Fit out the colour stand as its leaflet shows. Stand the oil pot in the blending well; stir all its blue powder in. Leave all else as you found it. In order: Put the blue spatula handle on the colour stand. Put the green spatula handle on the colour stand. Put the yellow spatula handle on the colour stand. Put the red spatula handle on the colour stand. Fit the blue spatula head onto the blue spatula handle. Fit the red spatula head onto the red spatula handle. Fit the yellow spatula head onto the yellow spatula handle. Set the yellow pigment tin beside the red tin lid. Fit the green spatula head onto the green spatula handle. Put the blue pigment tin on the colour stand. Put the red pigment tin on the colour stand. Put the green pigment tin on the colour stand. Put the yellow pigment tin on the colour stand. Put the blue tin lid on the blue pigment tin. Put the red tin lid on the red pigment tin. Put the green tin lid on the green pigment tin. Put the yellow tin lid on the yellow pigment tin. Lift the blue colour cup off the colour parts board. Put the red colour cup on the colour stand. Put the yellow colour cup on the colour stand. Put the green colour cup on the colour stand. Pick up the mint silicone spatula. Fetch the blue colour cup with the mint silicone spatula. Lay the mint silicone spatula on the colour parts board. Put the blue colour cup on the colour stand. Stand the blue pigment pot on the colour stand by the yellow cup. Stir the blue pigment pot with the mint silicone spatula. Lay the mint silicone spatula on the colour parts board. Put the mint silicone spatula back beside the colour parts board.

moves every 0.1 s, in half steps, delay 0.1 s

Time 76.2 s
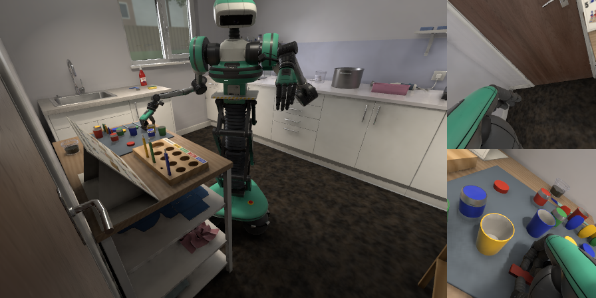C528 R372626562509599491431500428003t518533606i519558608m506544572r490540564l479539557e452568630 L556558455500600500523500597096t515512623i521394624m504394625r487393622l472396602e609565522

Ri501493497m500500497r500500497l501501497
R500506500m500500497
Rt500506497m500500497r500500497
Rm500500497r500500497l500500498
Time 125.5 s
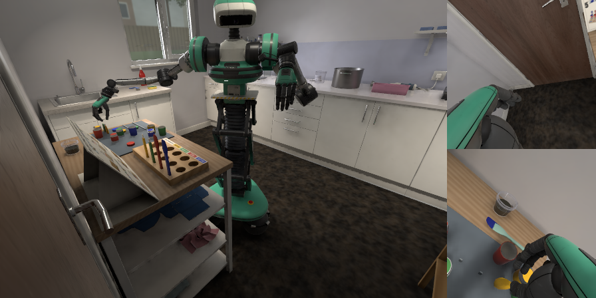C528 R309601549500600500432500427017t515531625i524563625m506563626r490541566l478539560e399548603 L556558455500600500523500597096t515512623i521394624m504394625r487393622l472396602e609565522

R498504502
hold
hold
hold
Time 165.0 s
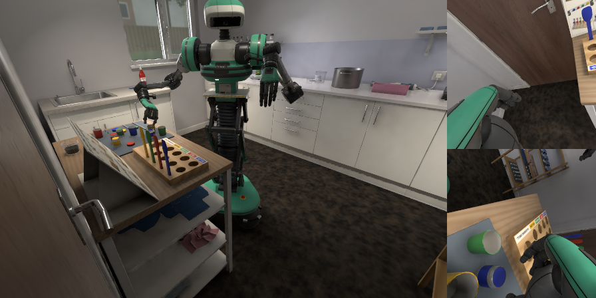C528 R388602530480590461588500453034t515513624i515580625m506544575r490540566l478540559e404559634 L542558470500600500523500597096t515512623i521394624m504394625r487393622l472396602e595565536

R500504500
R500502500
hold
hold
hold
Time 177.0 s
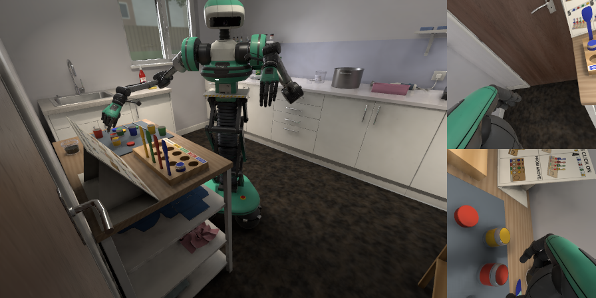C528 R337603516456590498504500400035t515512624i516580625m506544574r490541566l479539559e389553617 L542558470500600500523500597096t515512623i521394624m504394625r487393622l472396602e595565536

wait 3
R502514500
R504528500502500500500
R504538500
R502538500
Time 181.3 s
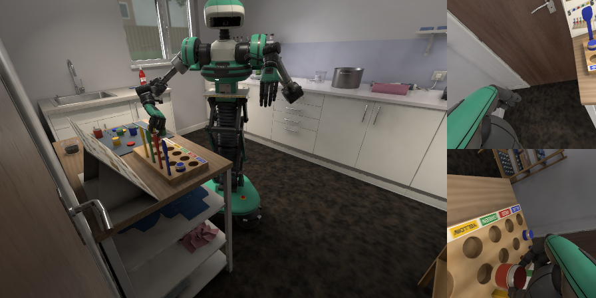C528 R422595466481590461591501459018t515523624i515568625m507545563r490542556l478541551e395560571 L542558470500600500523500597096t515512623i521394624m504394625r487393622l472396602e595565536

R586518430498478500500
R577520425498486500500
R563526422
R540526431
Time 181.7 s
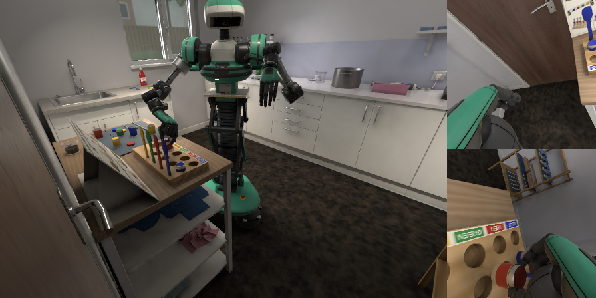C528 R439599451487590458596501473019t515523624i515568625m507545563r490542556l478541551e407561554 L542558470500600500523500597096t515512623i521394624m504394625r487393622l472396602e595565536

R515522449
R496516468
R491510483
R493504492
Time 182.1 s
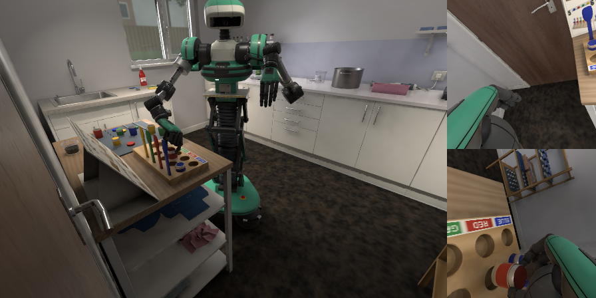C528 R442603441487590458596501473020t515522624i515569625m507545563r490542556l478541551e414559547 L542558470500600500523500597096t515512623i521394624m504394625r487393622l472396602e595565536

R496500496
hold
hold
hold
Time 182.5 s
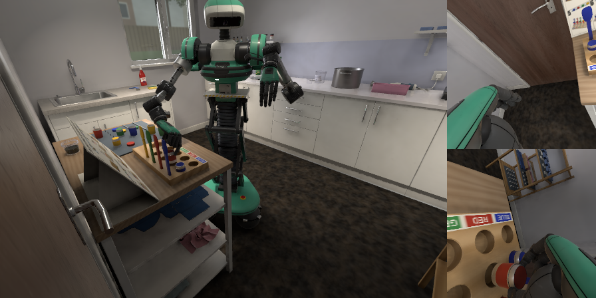C528 R442604441487590458596501472020t515522624i514569625m507545563r490542556l478541551e414559547 L542558470500600500523500597096t515512623i521394624m504394625r487393622l472396602e595565536

hold
R500502500500500502500
R500504500502500506500
R502506500505500508500
R502506500505500508500
R502508500504500506500
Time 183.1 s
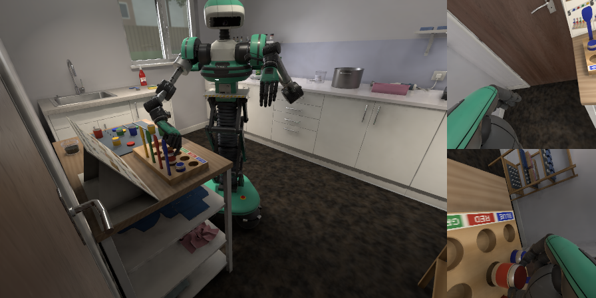C528 R442605441484590460596505472020t515522624i514569625m507545563r490542556l478541551e414558546 L542558470500600500523500597096t515512623i521394624m504394625r487393622l472396602e595565536

R500510500t500521494r499501500l500501499
R500512502
R500512502
R502512500
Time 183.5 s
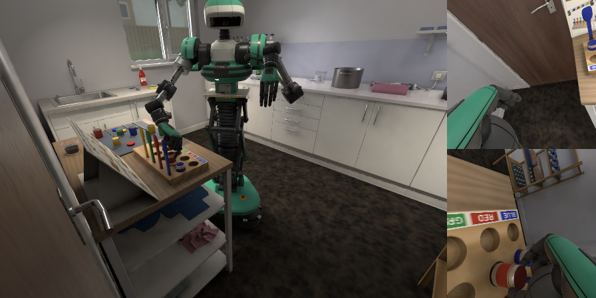C528 R442607441482590461596507472020t514522624i515569625m507545563r490543556l478542551e415558546 L542558470500600500523500597096t515512623i521394624m504394625r487393622l472396602e595565536

R500510500
R500512500
R500510500
R500512500
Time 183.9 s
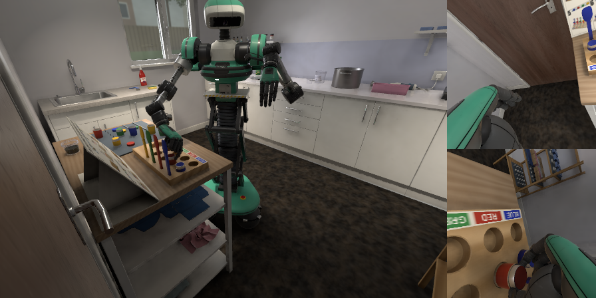C528 R442610441482590461596507472020t514522624i515569625m507545563r489543556l478542551e416558545 L542558470500600500523500597096t515512623i521394624m504394625r487393622l472396602e595565536

R500510502
R500512502
R500512500
R500512500
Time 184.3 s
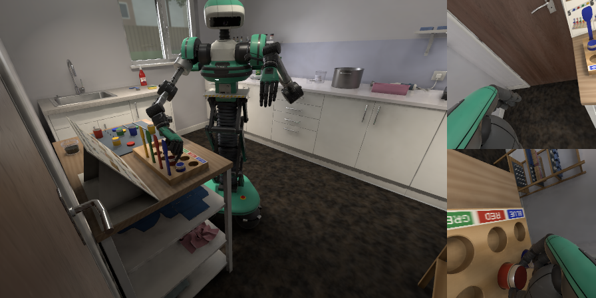C528 R442612441482590461596507472020t514522624i515569625m507545563r489543556l478542551e417559545 L542558470500600500523500597096t515512623i521394624m504394625r487393622l472396602e595565536

R500510500
R500510500t503521495
R500510500
R500500500
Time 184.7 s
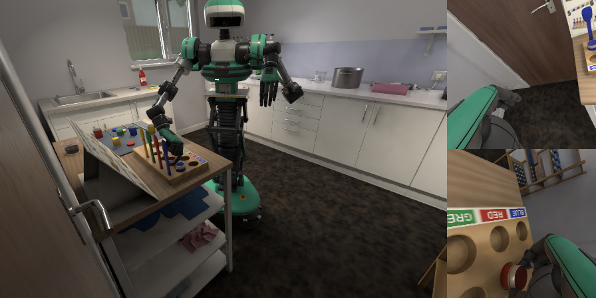C528 R442613441482590460596507472020t513521624i515569625m507545563r489543556l478542551e417559545 L542558470500600500523500597096t515512623i521394624m504394625r487393622l472396602e595565536

hold
R500500500
hold
hold
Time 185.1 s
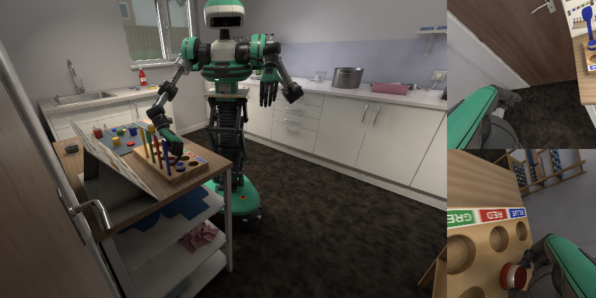C528 R442613441482590461596507472021t514521624i515569625m507545563r489543556l478542551e417559545 L542558470500600500523500597096t515512623i521394624m504394625r487393622l472396602e595565536

hold
R500502500t501512498i502489498
R500504500t500501500i500499500
Rt500499500i500501500
Rt500499500i500502500
Rt500498500i500502500
R500498502i500502500
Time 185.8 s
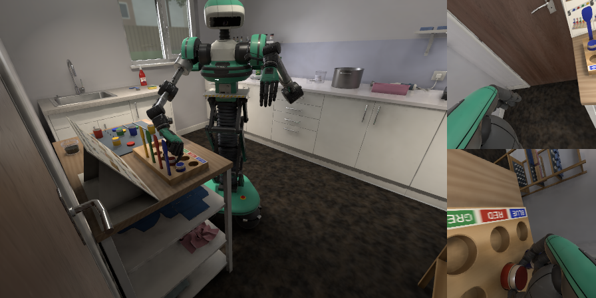C528 R442613441482590461596507472025t514518624i514572625m507545563r489543556l478542551e417559545 L542558470500600500523500597096t515512623i521394624m504394625r487393622l472396602e595565536

R502480506t501495500i500506500m500499504r500499502l500499501
R505462514t501498500i500503500m500499505r500500503
R499456542t501495500i501507500m500499507r500498505l501498505
R485464573500504500500m500500506r500499503l501499503
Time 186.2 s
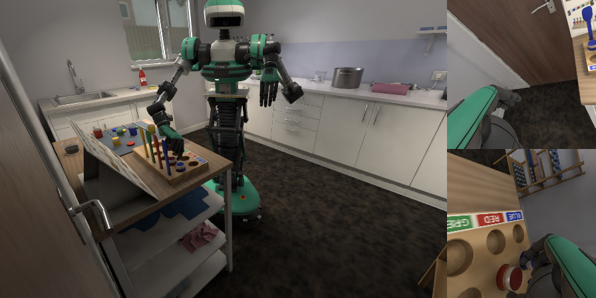C528 R442608444482590461596507472030t515515624i515576625m507544568r490542559l478541552e413560549 L542558470500600500523500597096t515512623i521394624m504394625r487393622l472396602e595565536

R460474591500514500500m500500505r501497504l501498506
R440480592500524500500t500499500i500502500m500500504r501498504
R426486589498530498500l501499504
R421490583498532498500r500500502
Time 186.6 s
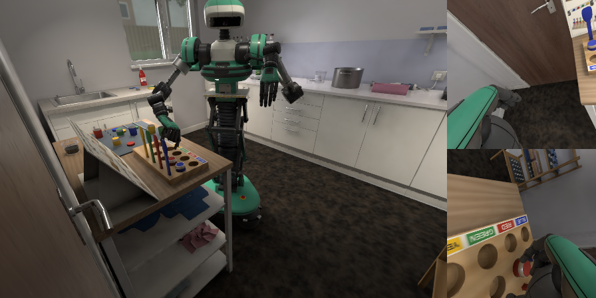C528 R431603462477590463591507459035t515512624i515580625m507544574r491539564l479539558e400563568 L542558470500600500523500597096t515512623i521394624m504394625r487393622l472396602e595565536

R417492580500532500500r500500502
R413492576500532500500l500500501
R411494576498532500500r500501501
R411496574498532500500
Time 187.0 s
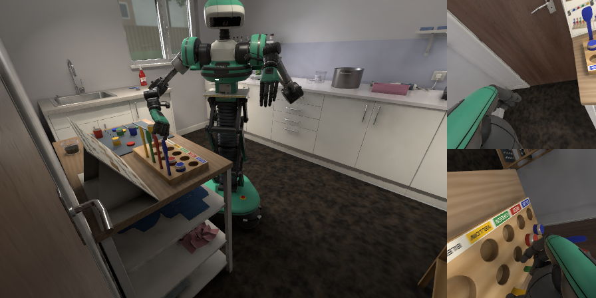C528 R414602478469590468580505440035t515512624i515581625m507544574r491540566l479539559e389559587 L542558470500600500523500597096t515512623i521394624m504394625r487393622l472396602e595565536

R411496572498532498500
R408496570500532498500e469446582
R408498570500532500500e473440576
R410498570500532500500e479438572
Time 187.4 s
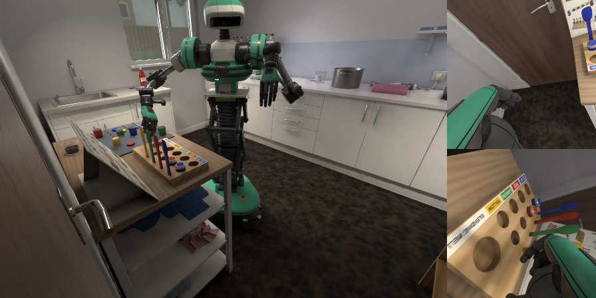C528 R395601493464590474564504423035t515512624i515581625m507544574r491540566l479539560e382548604 L542558470500600500523500597096t515512623i521394624m504394625r487393622l472396602e595565536

R412498568498530500500e488444567
R410498566498530500500e502464566
R410500566498532500500e518494565
R408502568500532500500e530516564
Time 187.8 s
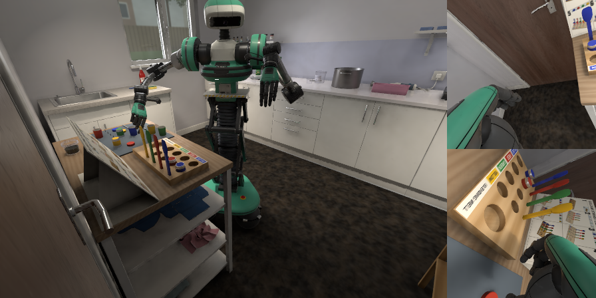C528 R376601506460589481546502411035t515512624i515581625m507544574r491540566l479539560e382540618 L542558470500600500523500597096t515512623i521394624m504394625r487393622l472396602e595565536

R404500570500534500500
R404500570500534500500
R405504572500532500500
R404504570500532500500
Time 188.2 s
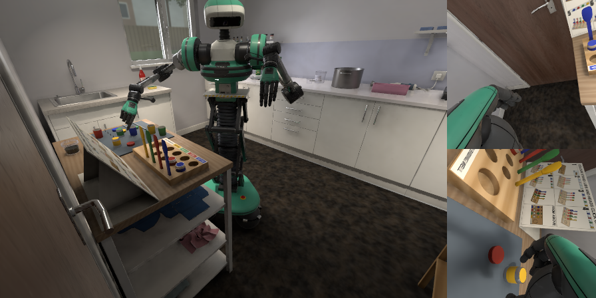C528 R357601521457590489525501403035t515512624i515581625m507544574r491540566l479539560e389545629 L542558470500600500523500597096t515512623i521394624m504394625r487393622l472396602e595565536

R408506568500532500500
R418506562500528500500
R437508548500520500500
R458508531500512500500
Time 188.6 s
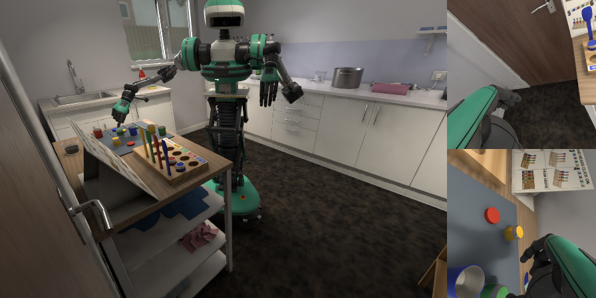C528 R341602533456590497507500400035t515512624i515581625m507544574r491540566l479539560e393547633 L542558470500600500523500597096t515512623i521394624m504394625r487393622l472396602e595565536

R475506518500506500500
R487504509
R494502504500502502500
R498502502
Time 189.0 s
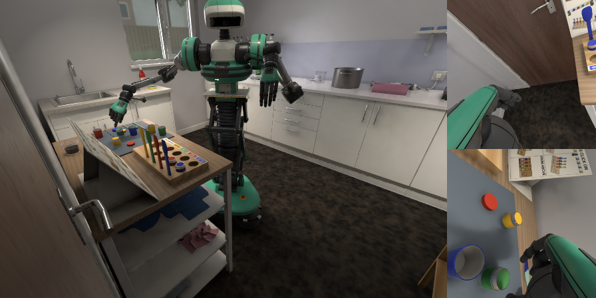C528 R337603536456590498504500400035t515512624i515581625m507544574r491540566l479539560e393547633 L542558470500600500523500597096t515512623i521394624m504394625r487393622l472396602e595565536

hold
hold
hold
R496512502
R492526505500500498500
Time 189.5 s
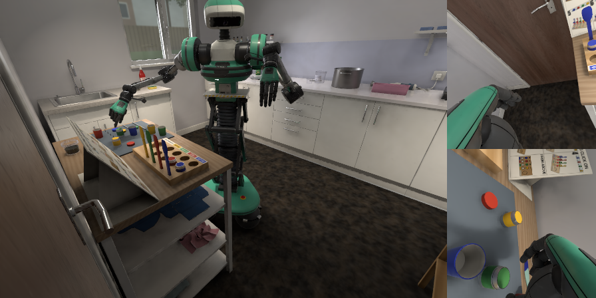C528 R337604536456590499503500400035t515512624i515581625m507544574r491540566l479539560e394547633 L542558470500600500523500597096t515512623i521394624m504394625r487393622l472396602e595565536

R492536505e494498494
R496536500
R500534500
R500524500t500503500i500497500
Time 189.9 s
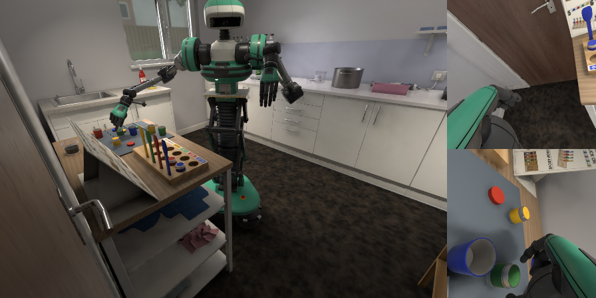C528 R336611536457590499503500400035t515512624i515581625m507544574r491540566l479539560e393548632 L542558470500600500523500597096t515512623i521394624m504394625r487393622l472396602e595565536

R500514502t500509500i500492500
R500508502t500512500i500488500
R500504500t500511500i500488500
Rt501500500i500499500
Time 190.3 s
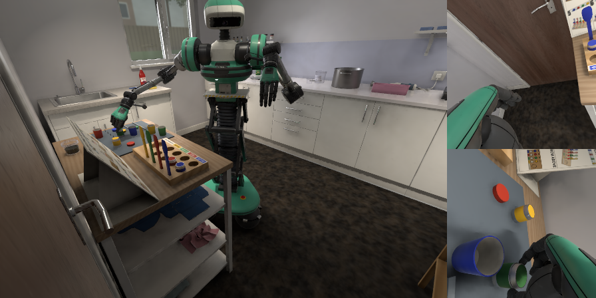C528 R336614536456590498503500400022t515521625i515572626m507544574r491540566l479539560e393548632 L542558470500600500523500597096t515512623i521394624m504394625r487393622l472396602e595565536

Rt501506498i501493498m500500499r500500499l500500499
Rt502514496i502486496m500500497r500500497l501500497
Rt502520495i503481495
Rm500500497r499500497
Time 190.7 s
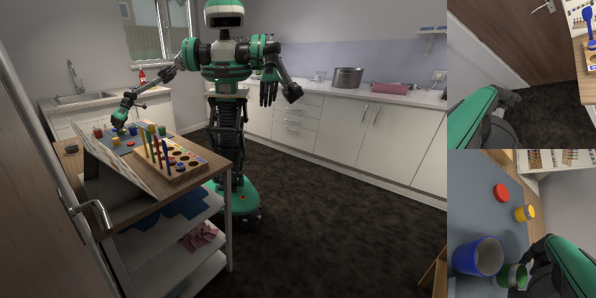C528 R336614536456590499503500400020t515522624i515571625m507544571r491540563l479539557e393548631 L542558470500600500523500597096t515512623i521394624m504394625r487393622l472396602e595565536

Rt502521495i503480494m500500497r499500497l501500497
Rt502520495m500500497
Rm500500497r500500497
R500488500i502480495m500500497r500501497l500500498
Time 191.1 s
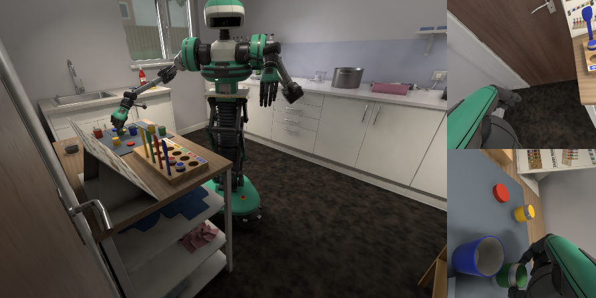C528 R336614536456590498503500400020t515522624i516571625m507544568r490540560l479539555e393548631 L542558470500600500523500597096t515512623i521394624m504394625r487393622l472396602e595565536

R500468500
R504444498m500500497r500501497l500501498
R512424493
R531424480500498500500
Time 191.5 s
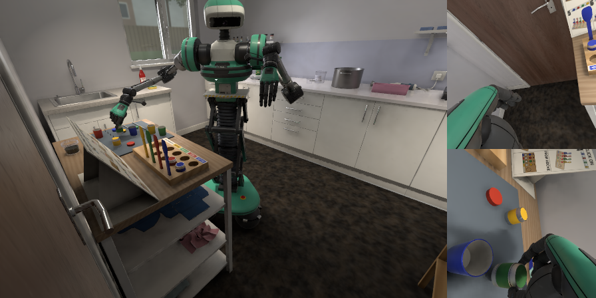C528 R336604536456590498503500400020t515522624i516570625m507544565r490541557l479540552e393547633 L542558470500600500523500597096t515512623i521394624m504394625r487393622l472396602e595565536

R557442458500494500500t502521495m500501498r500501499l500501499
R581466445502488500500
R590480438502480500500
R592488436500474500500r499501499l500501499
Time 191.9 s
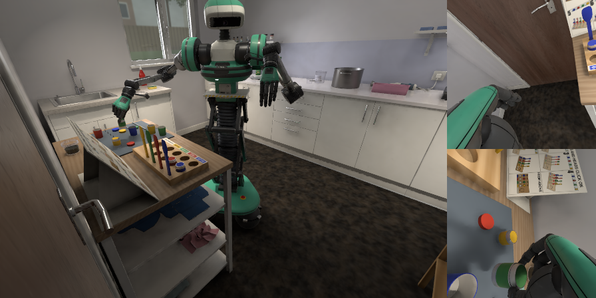C528 R351595526456590495512501401020t515522624i516570625m507545563r490542556l478541551e391546631 L542558470500600500523500597096t515512623i521394624m504394625r487393622l472396602e595565536

R592494436500470498500e472480472
R592496436500470498500
R590498438500472500500
R590500436498472500500
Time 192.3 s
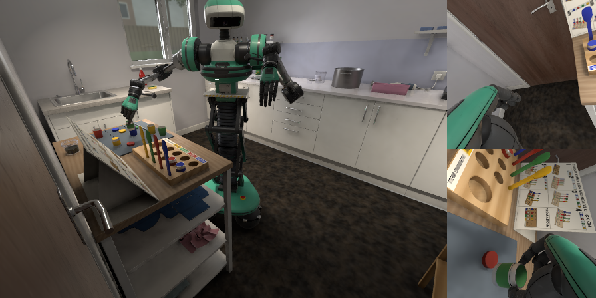C528 R369595513458590487531501405020t515522624i516570625m507545563r489543556l478542551e385542624 L542558470500600500523500597096t515512623i521394624m504394625r487393622l472396602e595565536

R592500436498470500500
R590500438500472498500
R584502442500474498500e469468432
R578502443500474498500e492518438
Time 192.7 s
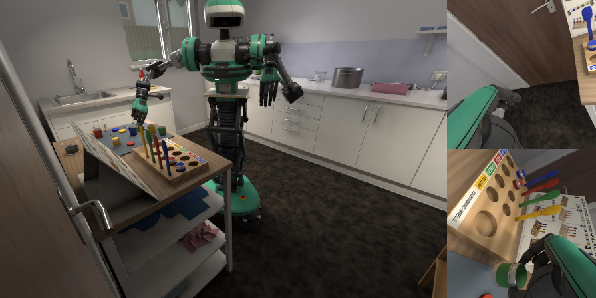C528 R388595500461590479549501413020t515522624i516570625m507545563r489543556l478542551e378535611 L542558470500600500523500597096t515512623i521394624m504394625r487393622l472396602e595565536

R580504439500472498500e512564441
R588506434498472498500
R590506432498470498500
R588506430500470498500t503520495
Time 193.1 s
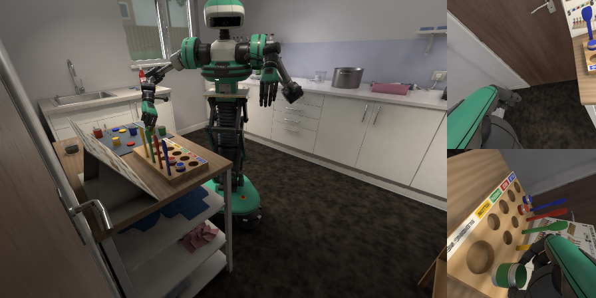C528 R405596487467590472565501424020t515522624i516570625m507545563r489543556l478542551e382549598 L542558470500600500523500597096t515512623i521394624m504394625r487393622l472396602e595565536

R585506426500470500500
R583508424498472500500
R579510423498472498500
R569514421500472498500
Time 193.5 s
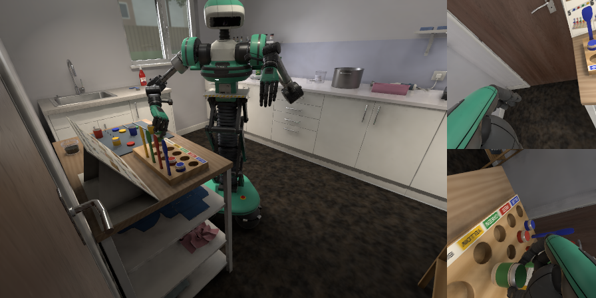C528 R423598472473590466579500439020t516522624i516570625m507545563r489543556l478542551e391559581 L542558470500600500523500597096t515512623i521394624m504394625r487393622l472396602e595565536

R555520418500474500500
R537522425498478500500
R512520443498486498500
R496514464498492498500
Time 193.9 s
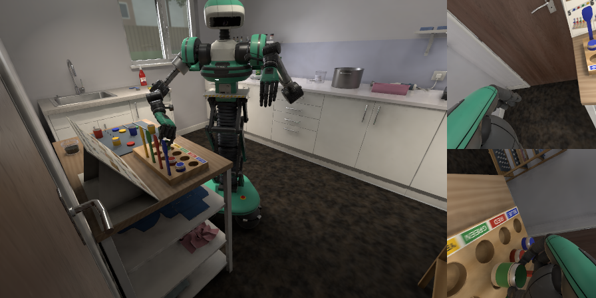C528 R432602457479590462588501452020t516522624i516570625m507545563r489543556l478542551e399561565 L542558470500600500523500597096t515512623i521394624m504394625r487393622l472396602e595565536

R489510481
R493506492500498500500
R496502496
hold
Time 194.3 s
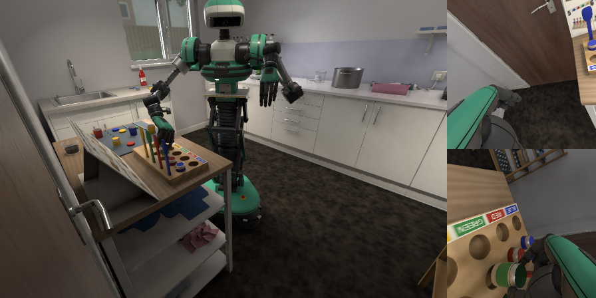C528 R430604454480590462589500454020t516522624i516570625m507545563r489543556l478542551e401561563 L542558470500600500523500597096t515512623i521394624m504394625r487393622l472396602e595565536

hold
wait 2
R498500500
R496504498498500502500
R496506496496500502500
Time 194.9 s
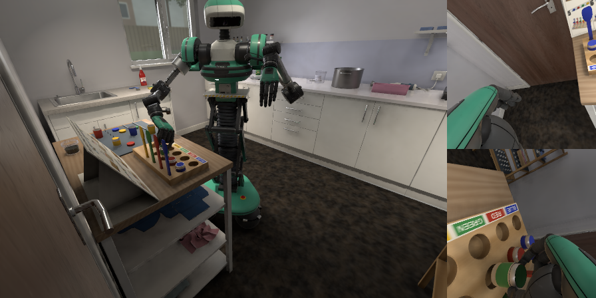C528 R430604454480590462588500453020t516522624i516570625m507545563r489543556l478542551e401561563 L542558470500600500523500597096t515512623i521394624m504394625r487393622l472396602e595565536

R496510498
R498510500
R500512502
R502512500
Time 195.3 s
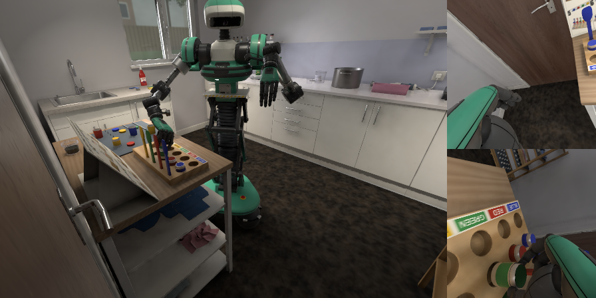C528 R429606453479589460588500453020t516522624i516570625m507545563r489543556l478542551e401562563 L542558470500600500523500597096t515512623i521394624m504394625r487393622l472396602e595565536

R500512500
R500510500
R500512500
R500512500
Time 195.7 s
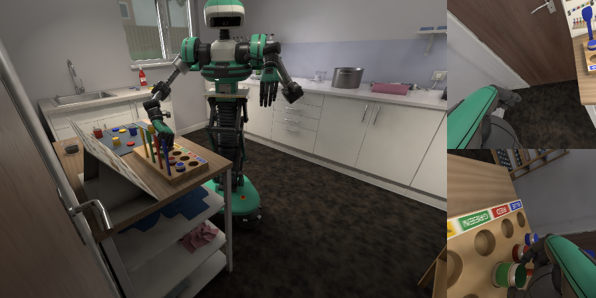C528 R429608453479589460588500453020t516522624i516570625m507545563r489543556l478542551e402562563 L542558470500600500523500597096t515512623i521394624m504394625r487393622l472396602e595565536

R500512502
R500510502
R500512500
R500512500
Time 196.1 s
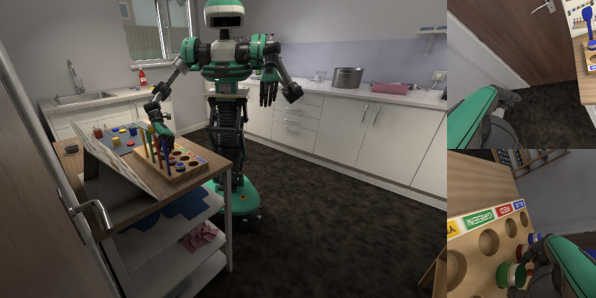C528 R429611453479589460588500453020t516522624i516570625m507545563r489543556l478542551e402563563 L542558470500600500523500597096t515512623i521394624m504394625r487393622l472396602e595565536

R500510500
R500510500
R500510500
R500512500
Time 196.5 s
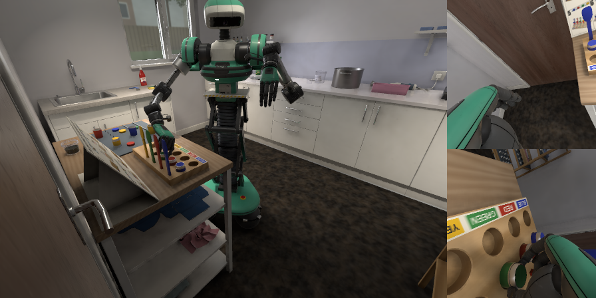C528 R429613453479589460588500453020t516522624i516570625m507545563r489543556l478542551e403564563 L542558470500600500523500597096t515512623i521394624m504394625r487393622l472396602e595565536

hold
R500498502
hold
R500500500
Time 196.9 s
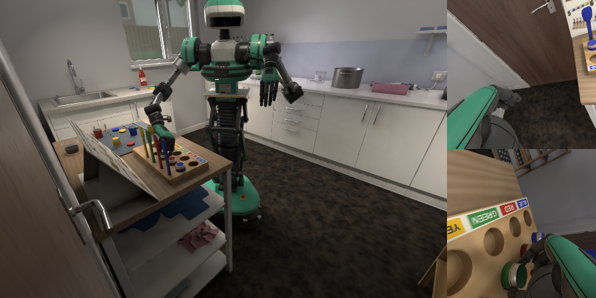C528 R429613453479589460588500453020t515522624i516570625m507545563r489543556l478542551e403564563 L542558470500600500523500597096t515512623i521394624m504394625r487393622l472396602e595565536

hold
hold
hold
R500502502t501514497i501487497
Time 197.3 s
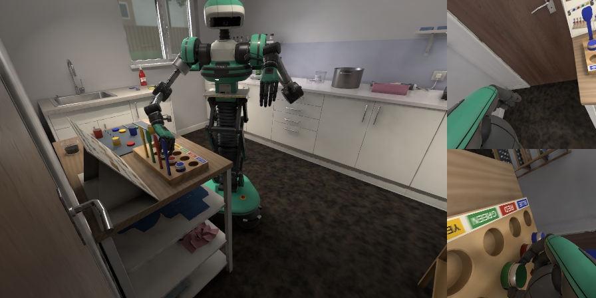C528 R429613453479589460588500453020t516522624i516570625m507545563r489543556l478542551e403564563 L542558470500600500523500597096t515512623i521394624m504394625r487393622l472396602e595565536

R500504502t500503500i500497500
Rt500499500i500501500
R500500502t501499500i501501500
R504482506t501498500i501502500
R505462514502502500500t501501500i501499500
R495452538504504498500t500497500i500503500
